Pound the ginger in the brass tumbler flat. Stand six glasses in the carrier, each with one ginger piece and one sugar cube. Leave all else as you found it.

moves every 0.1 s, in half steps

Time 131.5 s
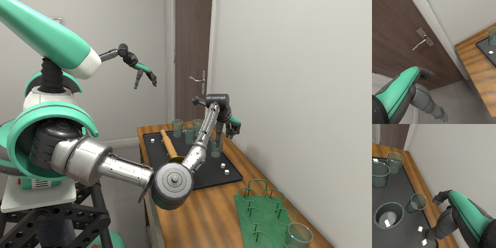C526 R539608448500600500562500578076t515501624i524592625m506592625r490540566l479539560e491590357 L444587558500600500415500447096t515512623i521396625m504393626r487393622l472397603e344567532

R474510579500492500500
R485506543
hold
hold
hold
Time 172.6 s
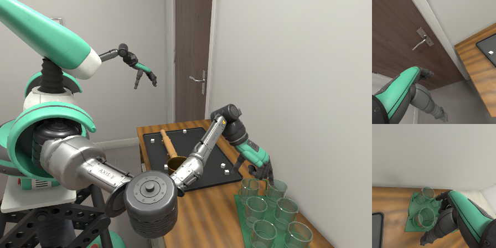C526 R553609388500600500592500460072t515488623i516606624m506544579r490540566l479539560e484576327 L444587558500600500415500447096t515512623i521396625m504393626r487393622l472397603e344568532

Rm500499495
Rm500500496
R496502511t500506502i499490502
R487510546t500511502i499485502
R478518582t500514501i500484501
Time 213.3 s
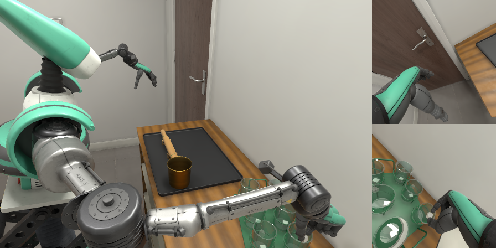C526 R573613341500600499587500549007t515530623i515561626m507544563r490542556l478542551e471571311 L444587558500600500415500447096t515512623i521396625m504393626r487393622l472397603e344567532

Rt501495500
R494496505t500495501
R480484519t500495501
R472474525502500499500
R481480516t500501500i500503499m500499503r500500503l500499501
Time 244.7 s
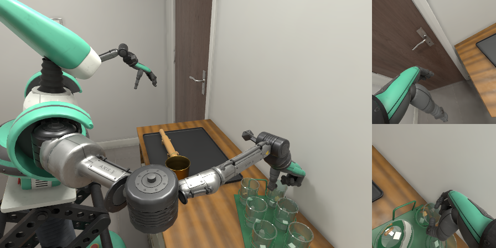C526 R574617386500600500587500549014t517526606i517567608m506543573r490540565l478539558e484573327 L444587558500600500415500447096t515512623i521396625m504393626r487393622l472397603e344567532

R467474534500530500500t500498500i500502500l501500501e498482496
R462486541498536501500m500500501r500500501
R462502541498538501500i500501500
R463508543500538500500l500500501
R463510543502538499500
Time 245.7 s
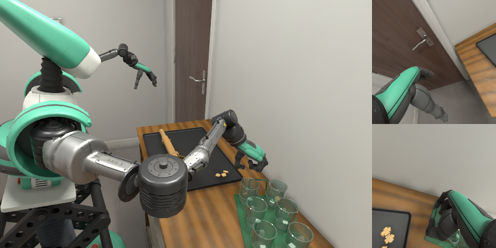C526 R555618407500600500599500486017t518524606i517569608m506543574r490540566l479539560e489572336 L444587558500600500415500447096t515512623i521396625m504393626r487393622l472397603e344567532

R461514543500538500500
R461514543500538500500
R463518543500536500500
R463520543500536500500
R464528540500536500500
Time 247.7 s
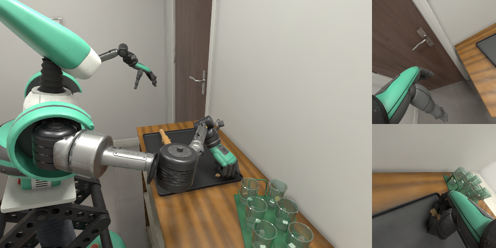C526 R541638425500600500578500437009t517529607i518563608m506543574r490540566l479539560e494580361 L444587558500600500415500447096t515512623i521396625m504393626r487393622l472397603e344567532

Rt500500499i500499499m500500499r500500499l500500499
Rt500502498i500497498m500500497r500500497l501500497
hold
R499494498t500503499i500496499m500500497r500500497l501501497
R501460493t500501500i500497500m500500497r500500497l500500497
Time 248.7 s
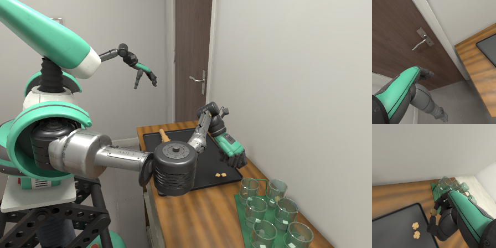C526 R543619413500600500579500439008t518530606i518562608m506544568r490541560l479540554e493572348 L444587558500600500415500447096t515512623i521396625m504393626r487393622l472397603e344567532

R520470404500496500500e474486419
R519476402498496501500
R518476400498496501500
R518480400500496500500i501497499
R518480400500496500500
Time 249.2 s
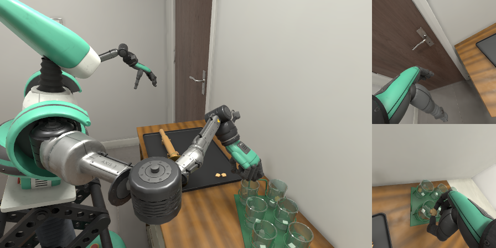C526 R548612387500600500582500442008t518530606i518562608m506544568r490541560l479540554e484570327 L444587558500600500415500447096t515512623i521396625m504393626r487393622l472397603e344567532

R519488402500496500500
R518504409500496500500
R514524420500496500500i500498499
R508530452i500499500
R503528483t500499500i500501500
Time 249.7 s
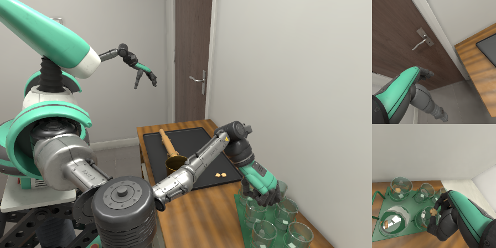C526 R552615366500600501584500445008t518530606i518563608m506544568r490541560l479540554e475570315 L444587557500600500415500447096t515512623i521396625m504393626r487393622l472397603e344567532

R500518500t500498500i500501500
Rt500497500i500502499
Rt500497501i500502500
R500500500t500498500i500504500m500500501r500500501l500500501
Ri499503500m500500504r500500502l500500502
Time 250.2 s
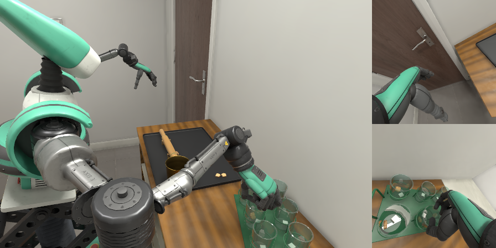C526 R552617366500600500584500445013t518527606i518565608m506544568r490541560l479540554e474570315 L444587558500600500415500447096t515512623i521396625m504393626r487393622l472397603e344567532

R500500500m500500505r500499504
Rm500500504l500500502
R497490508500492500500
R492476524500478500500m500500501r500500502l500500502
R487472537500466500500t499498501i500501500m500500501
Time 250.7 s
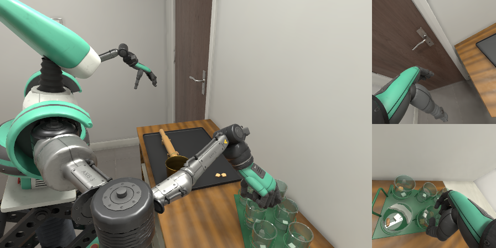C526 R552615368500600500587500451014t518526606i517568608m506543573r491540565l478540558e474570314 L444587558500600500415500447096t515512623i521396625m504393626r487393622l472397603e344567532

R486482545500462500500
R487492546500460500500l500499501
R486498545500460500500
R486502545500460500500
R486504545500462500500
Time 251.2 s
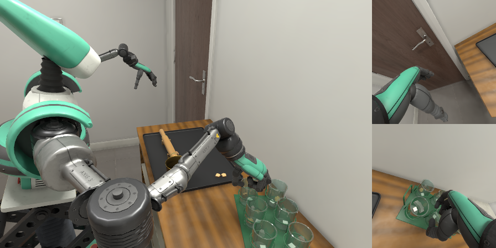C526 R548613379500600500598500482017t517524607i517569608m506543574r491540566l478539559e474570314 L444587558500600500415500447096t515512623i521396625m504393626r487393622l472397603e344567532

R484504545500462500500
R486506545501460502500e499496498
R486506545501460502500e504494503
R486504545502460499500
R484506545502460499500
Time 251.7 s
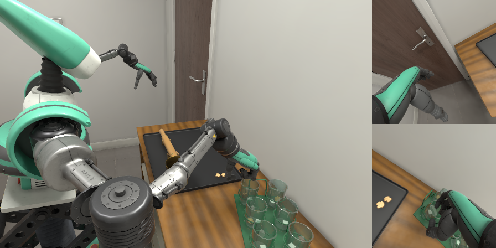C526 R544615392500600500598500521017t517524607i517569608m506543574r491540566l478539559e474570314 L444587558500600500415500447096t515512623i521396625m504393626r487393622l472397603e344567532

R486504545500462500500
R486506545500462500500
R486506545501460502500
R486506545501460502500
R486506545500462500500
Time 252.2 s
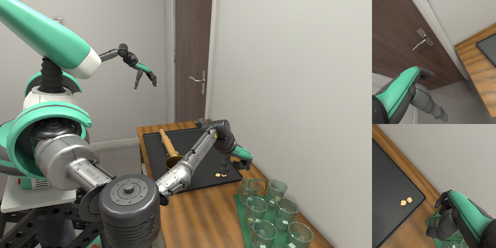C526 R541616404500600500584500554017t517524607i517569608m506543574r491540566l478539559e477570317 L444587558500600500415500447096t515512623i521396625m504393626r487393622l472397603e344567532

R486510545502462499500
R486512545502460499500
R486516545500460500500
R486520545500460500500
R487536542501464502500
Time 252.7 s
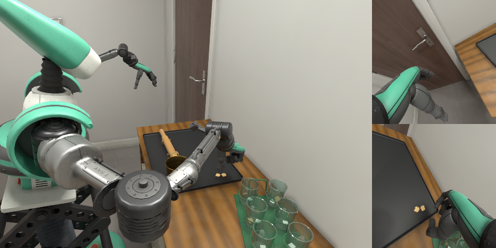C526 R537620416500600500559500581017t517524607i517569608m506543574r491540566l478539559e481572323 L444587558500600500415500447096t515512623i521396625m504393626r487393622l472397603e344567532

R487560537501468502500e518510527
R491558527500476500500e512512521
R495530513
hold
R500498500502500499500
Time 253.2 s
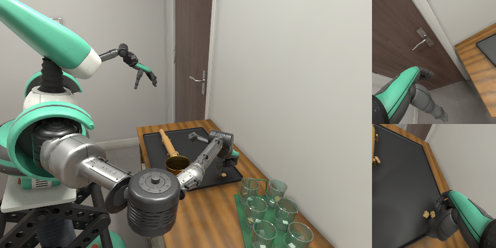C526 R535630422500600500545500589017t517524607i517569608m506543574r491540566l478539559e484575327 L444587558500600500415500447096t515512623i521396625m504393626r487393622l472397603e344567532

R499498498
hold
R496508502
R494528505
R493540508
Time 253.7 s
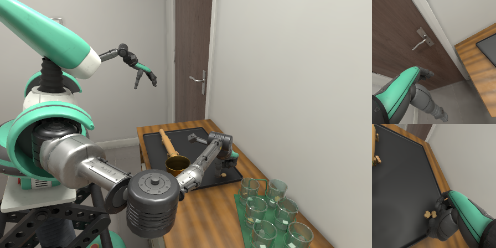C526 R535632422500600500545500590017t517524607i517569608m506543574r491540566l478539559e484576327 L444587558500600500415500447096t515512623i521396625m504393626r487393622l472397603e344567532

R495538504
R498526501t501506500i501495500
R499516498
Ri500495500
Ri500495500
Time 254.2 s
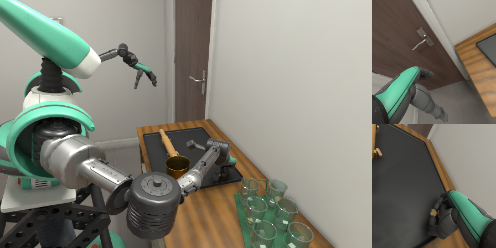C526 R534638423501600500545499590009t517529607i518564607m506543574r491540566l478539559e484578328 L443587558500600500415500447096t515512623i521396625m504393626r487393622l472397603e344567532

Rt500499500i500498501
Rt500499499i500499499
Rt500501498i501498498m500500497r500500497l501500497
Ri500498499
Rt500504499i500496500m500500497r500500497
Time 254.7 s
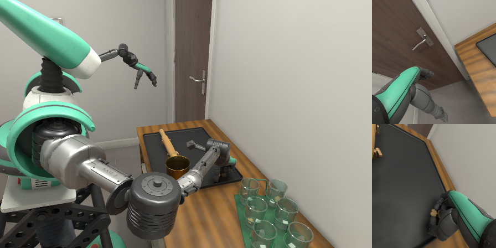C526 R534638423500600500544499590008t517529605i518562606m506543571r491540563l479539557e484578328 L444587558500600500415500447096t515512623i521396625m504393626r487393622l472397603e344567532

R503480496t500503500m500500497r500500497l501501498
R505440491m500500497l500501498
R512408483t501504499i501495499m500500497r499500497l500500498
R520404468i501494498m500500497r499500497l500500498
R535420449t500504498m500500497l500501498e489472481
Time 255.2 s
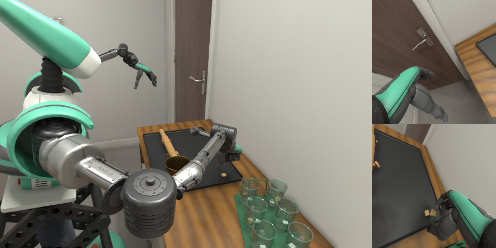C526 R537620418501600500545499590007t518530607i518561608m507543566r490540559l479540553e483574325 L444587558500600500415500447096t515512623i521396625m504393626r487393622l472397603e344567532

R547440432
R555460422m500501498r500501499l500501499
R557478416498502501500
R558484414
R558486414t500503498r500501499l500500499
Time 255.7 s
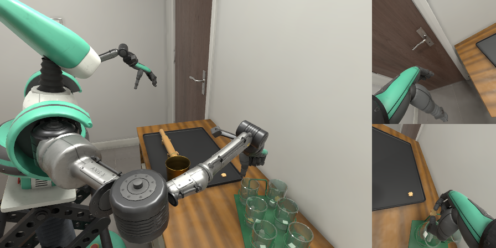C526 R552612397500600500545500589008t518531607i518561608m507544564r490541558l478541552e480571321 L444587558500600500415500447096t515512623i521396625m504393626r487393622l472397603e344567532

R558488414
R558488414
R560488413500502500500
R561492415e512490516
R556504419e518494523
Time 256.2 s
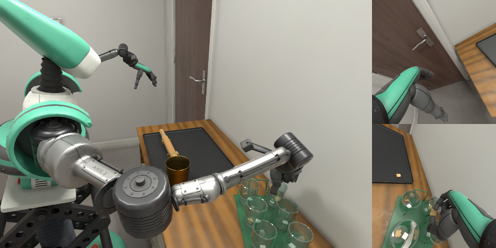C526 R568610374500600501546499589008t518531607i518561608m507544564r490542557l478541551e481570322 L444587558500600500415500447096t515512623i521396625m504393626r487393622l472397603e344567532

R553522425
R536536447t500502499i501497499r500501500
R518534473t500499500i500499500r500500499
R503522492i500501500r500499500
R498510501t500498500i500502500r500499500
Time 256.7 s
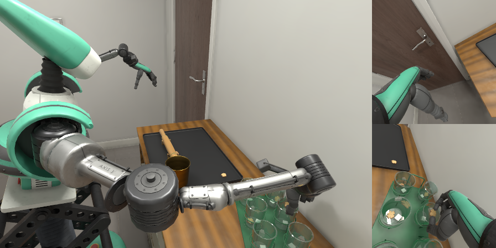C526 R574617365500600500546500589009t518529607i518563609m507544564r490541557l478541551e484572327 L444587558500600500415500447096t515512623i521396625m504393626r487393622l472397603e344567532

R498504501t500498500i500502499
Rt500497500i500503499
Ri499504500m500500502r500500502l500500501
Ri499503500m500499505l500500503
Rt499499500
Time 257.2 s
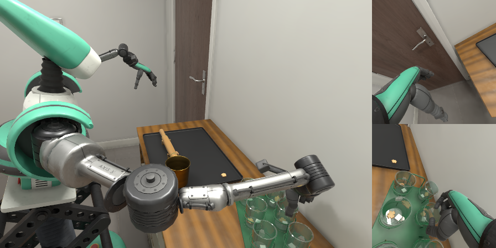C526 R574617365500600500546500589014t518526607i517567608m507544568r490541559l478541553e484572327 L444587558500600500415500447096t515512623i521396625m504393626r487393622l472397603e344567532

R497496504r500500502
R485478525500504500500l500499501
R470462552500506500500t500498500i500502500m500500502r500500502l500500501
R457470572500508500500t500499500m500500503r500500502l500500502
R450490584500508500500m500500504r500500502
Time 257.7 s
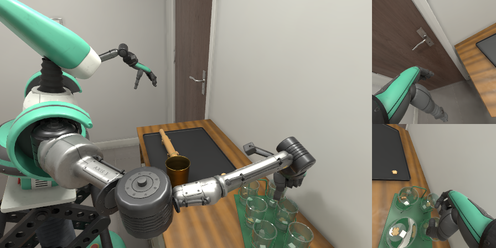C526 R567612376500600500550500587017t517525607i517569608m507543571r490541561l478541556e481571323 L444587558500600500415500447096t515512623i521396625m504393626r487393622l472397603e344567532

R447506588500508500500r500500502
R447512588500510500500m500500502r500500502l501500502e493494490
R447514588501510502500r500499504l501499503
R448512590501508502500r500500502l501498503
R448514590500508500500r500500502
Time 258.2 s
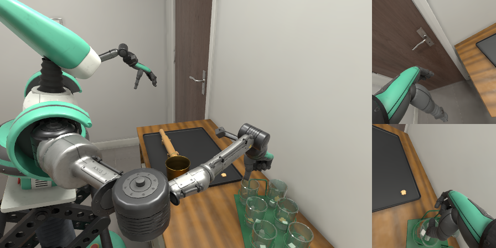C526 R553615400500600499557501582017t517525607i517569608m506543574r490540565l479539559e480571321 L444587558500600500415500447096t515512623i521396625m504393626r487393622l472397603e344567532

R449516587502510499500
R450524584502510499500
R453534581500508500500
R463554565500506500500e519510529
R474568546e513510522
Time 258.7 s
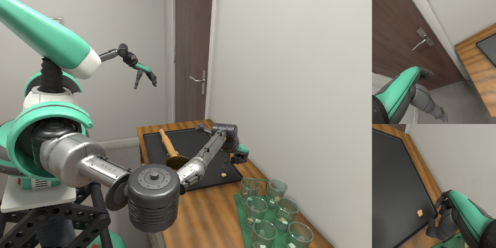C526 R542625420500600499563501578017t517525607i517569608m506543574r490540566l479539560e484573328 L444587558500600500415500447096t515512623i521396625m504393626r487393622l472397603e344567532

R485550523503502501500e505512511
hold
hold
hold
hold
hold
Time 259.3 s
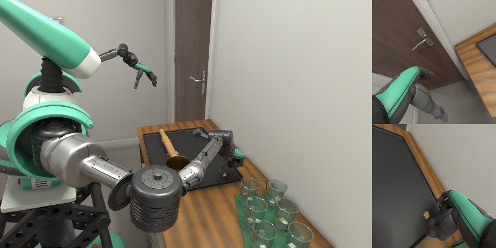C526 R541630422500600500563500578017t517525607i517569608m506543574r490540566l479539560e485574329 L444587558500600500415500447096t515512623i521396625m504393626r487393622l472397603e344567532

hold
R502498499
hold
hold
hold
R497518504
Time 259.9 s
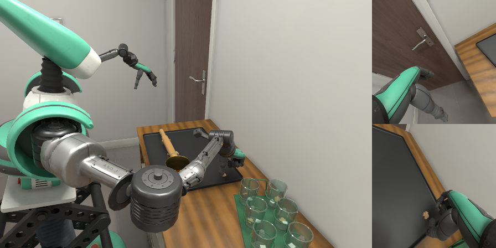C526 R541630422500600500563500578017t517525607i517569608m506543574r490540566l479539560e485574329 L444587558500600500415500447096t515512623i521396625m504393626r487393622l472397603e344567532

R495538507
R494544505
R498534501t500503500i500497500
R499520498t500505500i500495500
R499510498i500495500
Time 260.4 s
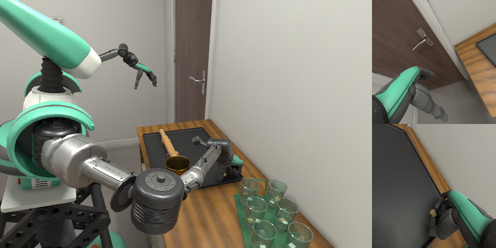C526 R540638423500600501563500578012t517528607i517566608m507543574r490540566l479539560e485577330 L444587558500600500415500447096t515512623i521396625m504393626r487393622l472397603e344567532

Ri501495500
Ri500495500
Rt500502500i500495501
Rt500499499i500499499r500500499l500500499
Rt500502498i500498498m500500497r500500497l500500497
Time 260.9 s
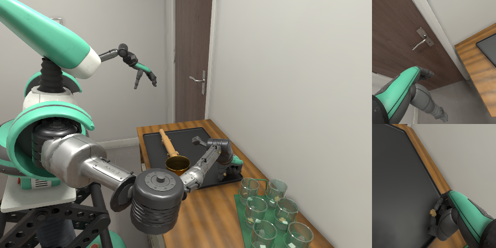C526 R540638423500600501563499578009t517529606i518562607m507543574r490540565l479539559e485577330 L444587558500600500415500447096t515512623i521396625m504393626r487393622l472397603e344567532

Rl501500497
R499496498t501504499i501496500m500500497r500500497
R501456493m500500497r500500497l501501497
R504414485m500500497r500500497
R505396464499502498500t500502499i500497498m500500497r500500497l500500498
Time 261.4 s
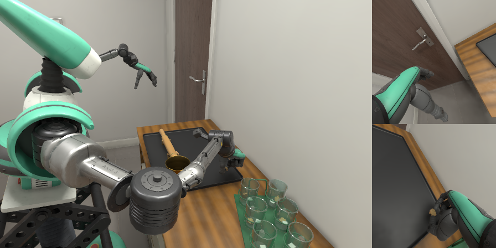C526 R541627421500600501563500578007t518531606i518562608m507543568r490540560l479540555e485575328 L444587558500600500415500447096t515512623i521396625m504393626r487393622l472397603e344567532

R507408441t500501499i500497498m500500497r500501498l500501499
R512432416498502501500m500501498
R515456399499504503500t500502499i501496498r499501499l500501499
R517474389m500501499r499501499
R516484387500502500500i501495498m500500499r499501498l500500499
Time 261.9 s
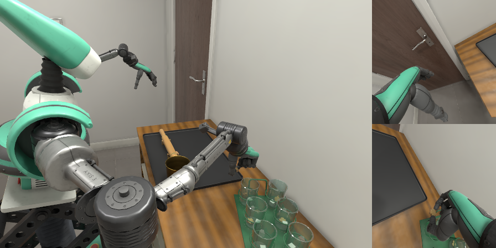C526 R544613396500600500565500576008t518531606i518562607m507545565r490542559l479541553e475570315 L444587558500600500415500447096t515512623i521396625m504393626r487393622l472397603e344567532

R516486387500504500500t499501499i500497499r500501499
R516488387t499500499m500500501r500500501
R516488387498504501500l500500501
R519488388m500500502r500500502
R519488388500504500500l501499502
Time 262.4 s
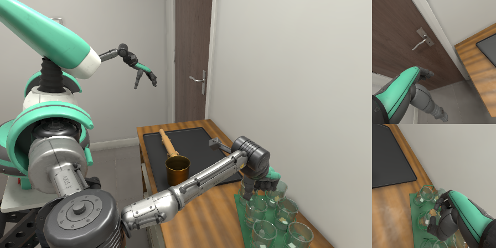C526 R549610367501600500568500574008t517530606i518562608m507544567r490542560l478541554e463568305 L444587558500600500415500447096t515512623i521396625m504393626r487393622l472397603e344567532

R517496389
R514514395498504501500
R512530410i500498499
R507536446i500499500
R504530480t500499500i500501500
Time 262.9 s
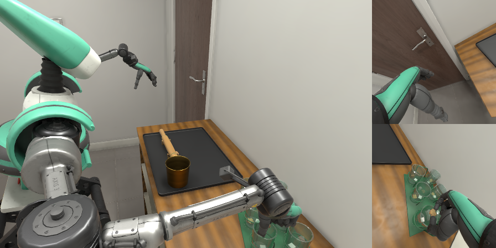C526 R552615345500600500569500572009t517530606i518562608m507544567r490542560l479540555e457568301 L444587557500600500415500447096t515512623i521396625m504393626r487393622l472397603e344567532

R502518499500500500500t500498500i500501500
R499508503t500497500i500502499
Rt500497501i500503500
Rt500498500i500504500m500500501r500500501
Rm500499504r500500502l500500502
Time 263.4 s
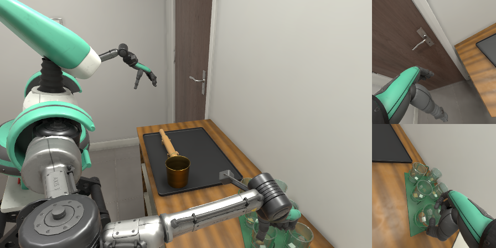C526 R552617345500600500569500572014t517526607i518566608m507544567r490542560l479540555e457568301 L444587558500600500415500447096t515512623i521396625m504393626r487393622l472397603e344567532

Ri499502500m500499505l500499502
Rm500500505r500500502l500499503
Rr500500502
Rr500500502
Rl500500502
Rr500499501
Rr500499501
Rr500499501
hold
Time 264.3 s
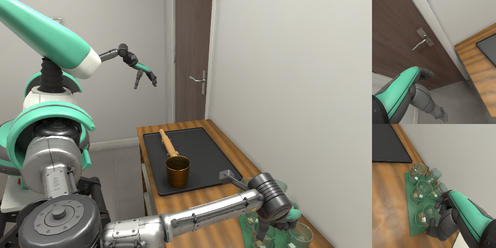C526 R552617345500600500569500572015t517526606i517568608m507544574r490541565l478539560e457568301 L444587558500600500415500447096t515512623i521396625m504393626r487393622l472397603e344567532

R491488518501496502500
R474468548499488503500r500500501
R461464575498480505500t500499500i500501500
R452478588496476506500
R449494596496474506500i500501500
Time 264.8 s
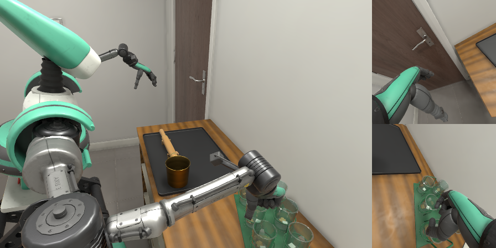C526 R544611359497600498560503580016t517525606i517568608m507544574r490540566l478539560e459568302 L444587558500600500415500447096t515512623i521396625m504393626r487393622l472397603e344567532

R447502597497472508500
R447504597497472508500
R447504597497474508500
R448502599497474508500
R448502599497472508500
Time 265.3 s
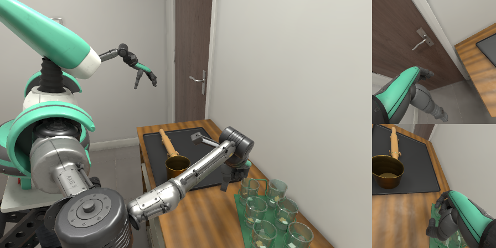C526 R530612385492599493538509592017t517525606i517569608m507544574r490540566l478539560e467570308 L444587558500600500415500447096t515512623i521396625m504393626r487393622l472397603e344567532

R447504597497472508500
R447504597497474508500e546506544
R447502597498474505500
R448502599498474505500
R447504597497474508500
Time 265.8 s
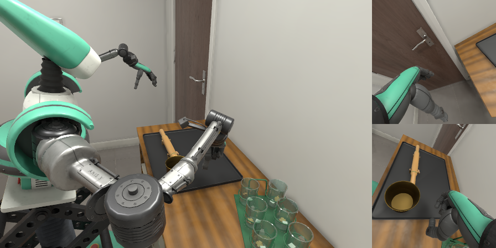C526 R516613410488599488513514598017t517525606i517569608m507544574r490540566l478539560e480572321 L444587558500600500415500447096t515512623i521396625m504393626r487393622l472397603e344567532

R447504597497472508500
R447502597499472507500e545506578
R447504597498474505500e541502584
R447508597496474506500e535506590
R447516597497474508500e529510595
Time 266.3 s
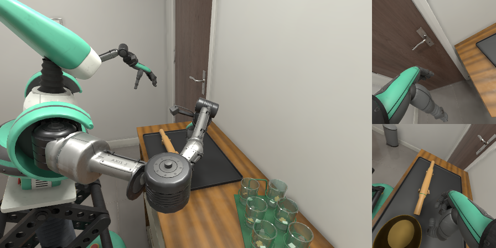C526 R502615436485597481488517598017t517525606i517569608m507544574r490540566l478539560e491575342 L444587558500600500415500447096t515512623i521396625m504393626r487393622l472397603e344567532

R454536585499478507500
R465562566500482504500
R477562540499488503500
R488534517
R497508504502500499500
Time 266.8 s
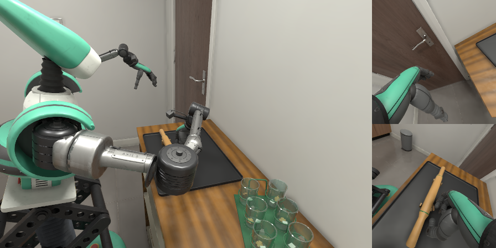C526 R494626451484596477473518595017t517525606i517569608m507544574r490540566l478539560e494580358 L444587558500600500415500447096t515512623i521396625m504393626r487393622l472397603e344567532

hold
R501498497
hold
hold
R502498499
hold
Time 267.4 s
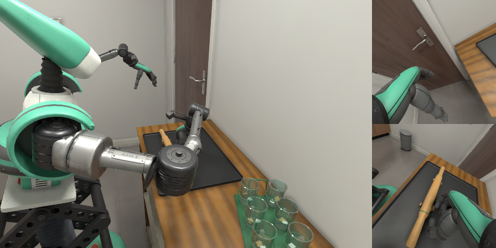C526 R494626450484596478474517595017t517525606i517569608m507544574r490540566l478539560e493580357 L444587558500600500415500447096t515512623i521396625m504393626r487393622l472397603e344567532

hold
hold
R499518498
R499534498
R499534498
R498520501
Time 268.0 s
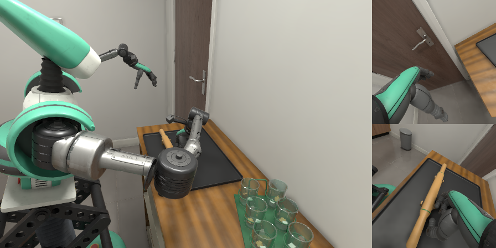C526 R494631450484596478474518595017t517525606i517569608m507544574r490540566l478539560e493582357 L444587558500600500415500447096t515512623i521396625m504393626r487393622l472397603e344567532

R498508501
R499506498
hold
hold
R505504502i499502502
R510504506i499503502
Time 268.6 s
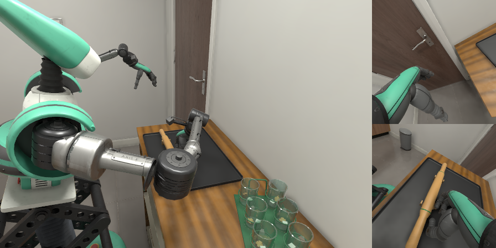C526 R495632451484596478474517595016t517525606i517567607m507544574r490540566l478539560e493583358 L444587558500600500415500447096t515512623i521396625m504393626r487393622l472397603e344567532

R514504511i499503502
R516504514501500497500
R510498520511498490500i499503502
R502490523523496484500e498498483
R499484525531494481500i500500499e498498474
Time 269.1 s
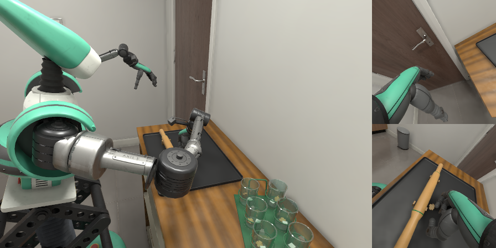C526 R498632456490599486473511596018t517525606i517571609m507544574r490540566l478539560e493583358 L444587558500600500415500447096t515512623i521396625m504393626r487393622l472397603e344567532

R498484523530494479500i501499499
R498490514518498487500
Ri500499500
hold
hold
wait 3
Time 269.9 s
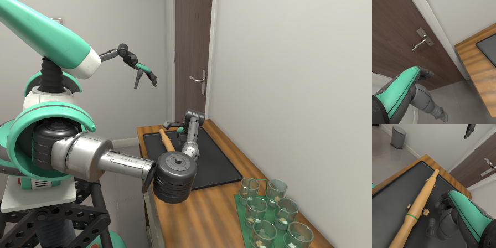C526 R498630459500600500472500596017t517525606i517569608m507544574r490540566l478539560e493583355 L444587558500600500415500447096t515512623i521396625m504393626r487393622l472397603e344567532

R498500501
hold
hold
hold
R494510501500494500500
R490518503500488500500
